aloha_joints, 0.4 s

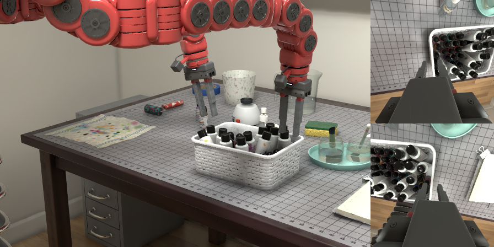R joints 51 30 -22 -2 6 -27 -12, 676 -322 148, 4 9 -100, 9 -99 -9, 27. L joints 21 30 -26 -2 7 -24 34, 673 -57 147, 7 -20 -98, 8 -97 21, 27. Torso joints 726. Camera -584 -1137 641, 70 65 -30, 68 -74 -2
[0.375, 0.519, -0.455, -0.029, 0.131, -0.427, 0.596, 0.34, 0.887, 0.527, -0.388, -0.026, 0.101, -0.479, -0.208, 0.34, 0.726]

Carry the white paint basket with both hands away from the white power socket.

[0.228, 0.483, -0.364, -0.031, 0.066, -0.398, 0.560, 0.34, 0.816, 0.496, -0.342, -0.037, 0.047, -0.440, -0.230, 0.34, 0.726]
